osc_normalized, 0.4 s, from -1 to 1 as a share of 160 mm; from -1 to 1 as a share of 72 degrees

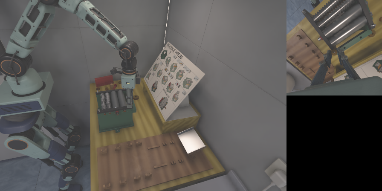R 524 -183 175, 0 0 -100, 35 94 0, 23. Base. Camera 403 -780 700, 24 75 -62, 96 -28 4

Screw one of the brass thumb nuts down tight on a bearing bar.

[0.000, -0.002, -0.001, -0.001, -0.002, 0.232, 0.44, 0.000, 0.000, 0.000]
